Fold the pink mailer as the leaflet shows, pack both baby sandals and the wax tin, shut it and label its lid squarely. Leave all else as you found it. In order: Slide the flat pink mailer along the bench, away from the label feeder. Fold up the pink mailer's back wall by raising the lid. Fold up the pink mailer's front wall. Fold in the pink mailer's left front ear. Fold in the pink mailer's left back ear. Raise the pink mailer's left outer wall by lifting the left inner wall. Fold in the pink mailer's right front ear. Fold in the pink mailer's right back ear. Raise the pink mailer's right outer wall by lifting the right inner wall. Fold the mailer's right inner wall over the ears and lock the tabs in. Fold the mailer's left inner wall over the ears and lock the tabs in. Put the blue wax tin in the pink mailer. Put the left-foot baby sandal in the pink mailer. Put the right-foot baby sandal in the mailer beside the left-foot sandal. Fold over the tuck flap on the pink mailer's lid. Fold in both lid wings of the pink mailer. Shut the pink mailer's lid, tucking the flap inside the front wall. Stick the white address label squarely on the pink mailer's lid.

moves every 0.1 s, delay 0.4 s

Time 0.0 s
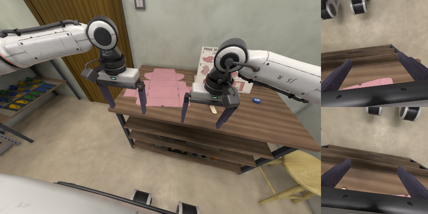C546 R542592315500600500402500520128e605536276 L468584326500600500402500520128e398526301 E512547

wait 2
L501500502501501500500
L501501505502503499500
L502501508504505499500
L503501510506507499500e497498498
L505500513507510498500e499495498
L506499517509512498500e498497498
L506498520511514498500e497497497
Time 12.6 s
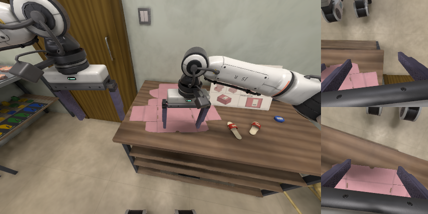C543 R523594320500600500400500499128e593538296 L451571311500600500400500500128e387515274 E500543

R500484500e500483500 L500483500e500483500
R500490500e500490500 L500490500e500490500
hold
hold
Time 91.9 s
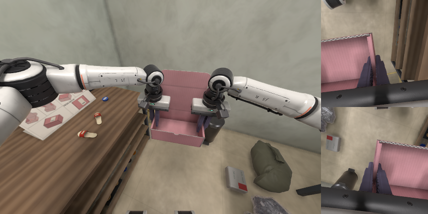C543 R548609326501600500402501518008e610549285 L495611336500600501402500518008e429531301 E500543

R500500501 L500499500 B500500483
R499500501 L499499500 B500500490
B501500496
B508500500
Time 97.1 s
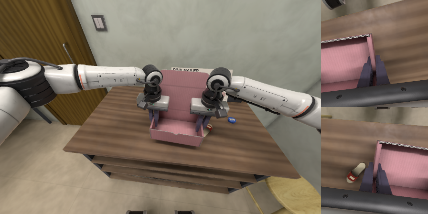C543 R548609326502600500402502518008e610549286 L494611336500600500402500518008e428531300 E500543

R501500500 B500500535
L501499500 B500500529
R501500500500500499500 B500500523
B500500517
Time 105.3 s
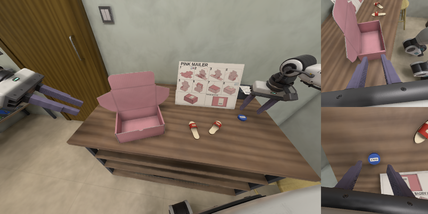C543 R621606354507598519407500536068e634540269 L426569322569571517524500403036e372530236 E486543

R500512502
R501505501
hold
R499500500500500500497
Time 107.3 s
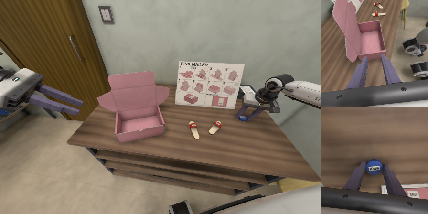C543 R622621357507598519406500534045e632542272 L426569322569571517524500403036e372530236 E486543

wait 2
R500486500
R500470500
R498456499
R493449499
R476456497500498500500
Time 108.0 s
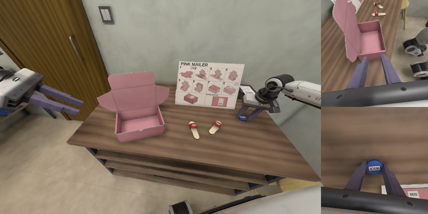C543 R622619357507598519406500534044e633542271 L426569322569571517524500403036e372530236 E486543

R458469494500495500500
R447484493500494500500
R442495492500494500500e494499515
R439501491499493500500e491500519
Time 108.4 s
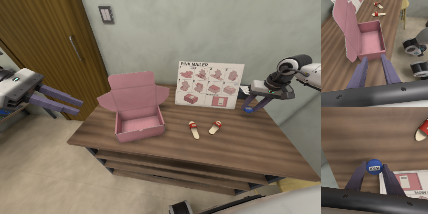C543 R617599356507598520406500533044e633539271 L426569322569571517524500403036e372530236 E486543

R439501491499493501500e488502522
R440501492500493501500e486502524
R440500491500493500500
R440500491499493500500
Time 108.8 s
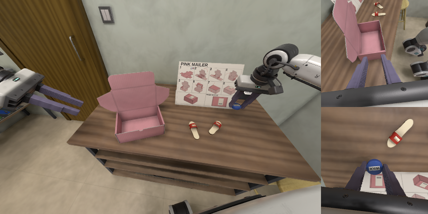C543 R592595352506598520403501524044e630539277 L426570322569571517524500403036e372530236 E486543

R440500492499493501500
R440500491500493501500
R441500491500493501500
R441500491500493501500
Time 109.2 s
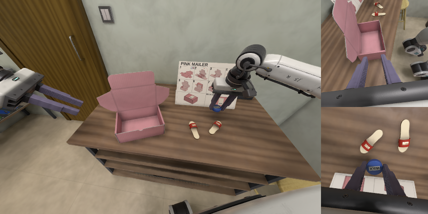C543 R565594348504598521401501513044e621540289 L426569322569571517524500403036e372530236 E486543

R440500491500493501500
R440500491500493500500
R440500492500494500500e453496524
R440500492500494501500
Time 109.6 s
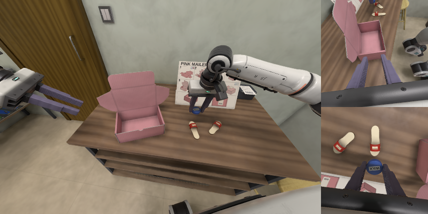C543 R538594344501598521400500503044e607542303 L426569322569571517524500403036e372530236 E486543

R440499491500493501500
R440500491500493501500
R440500491500493501500
R440500491501493501500
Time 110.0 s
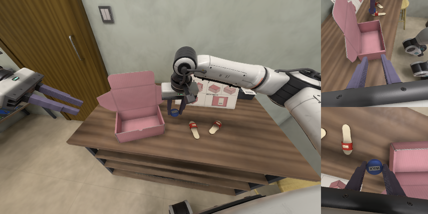C543 R512594340499598520400501493044e585540314 L426569322569571517524500403036e372530236 E486543

R441501492501493500500
R445509494500494500500
R451520497500495501500
R467533502
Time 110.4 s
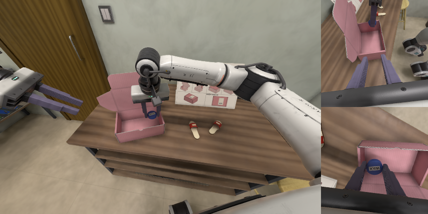C543 R485594336497598520402500482044e561539317 L426569322569571517524500403036e372530236 E486543

R484541506501498501500
R494537507
R497529506
R498523505500500501500
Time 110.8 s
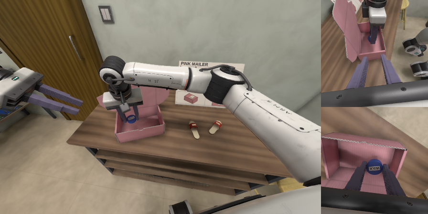C543 R464602334496598520403501476044e541542314 L427569322569571517524500403036e372530237 E486543

R499520504500500501510
R500511503
R501503501
R501500500
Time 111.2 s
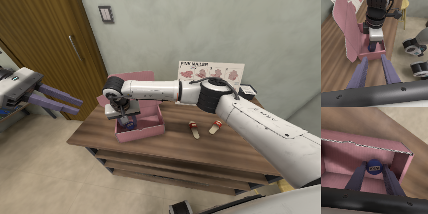C543 R462616337495598520403500474044e540549313 L426569322569571517524500403036e372530236 E486543

hold
hold
hold
hold
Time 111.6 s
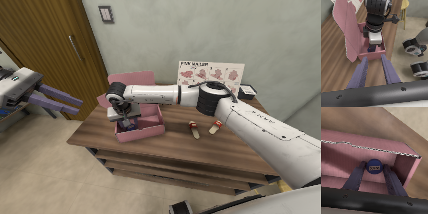C543 R462619337494598520403500474054e540550313 L426569322569571517524500403036e372530236 E486543

R500487497
R501472494
R502458492
R505451490500502500495e504478503
R517454491500509499500e510482503
R531464495499518499500e519485505 Le500499501
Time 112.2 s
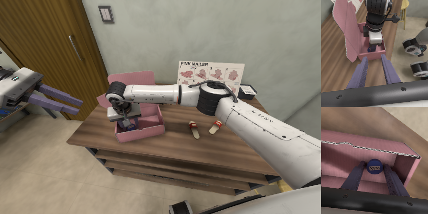C543 R462615336494598520403500474054e540547314 L426569322569571517524500403036e372530236 E486543

R546483500499527500500e530495506
R557499505500534500500e540496506
R561504506500537500500e543491503 Le500500500
R561506505499537499500e544486500
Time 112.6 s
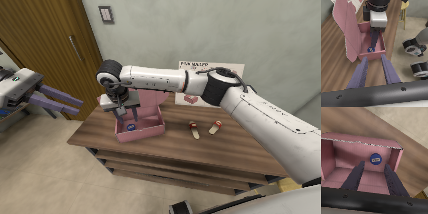C543 R467597333496598521401500484054e546541316 L427571322569571517524500403036e372531236 E486543

R561506505499537499500e543490498
R561506505499537500500e542499495 Le500498500
R560507504499537500500e542495492
R559506504499537499500e542492489
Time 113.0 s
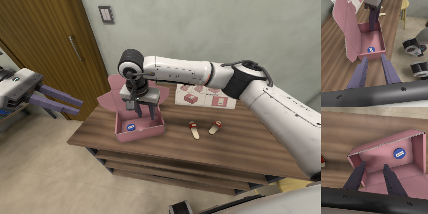C543 R492594335506598520406499535049e565535317 L426569322569571517524500403036e372530236 E486543

R556503504500535499500
R551505504500532499500
R539505502499524499500
R526502501499516500500
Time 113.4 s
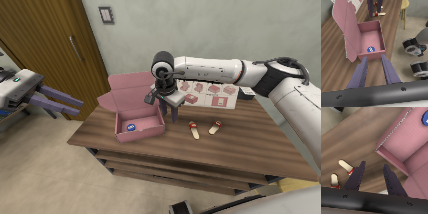C543 R519597337516598513440499580049e584533314 L426569322569571517524500403036e372530236 E486543

R513500501500508500500
hold
L500500500
hold
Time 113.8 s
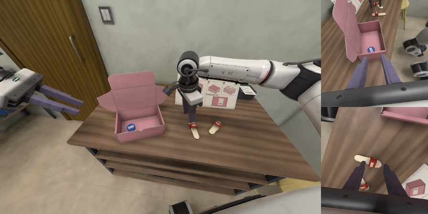C543 R539599338520598504479500598049e597535309 L426570322569571517524500403036e372530236 E486543

hold
hold
R504515502500503500500
R508529503500506500500
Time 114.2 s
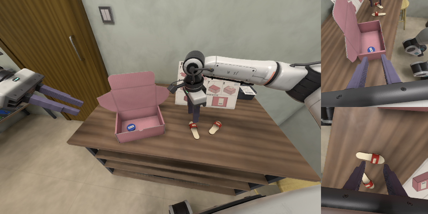C543 R541599338520598503483500599049e597535309 L426570322569571517524500403036e372530236 E486543

R509534503500506500500
R508531503500504500500
R506526501500502500500
R505521500501501500497
R503513500
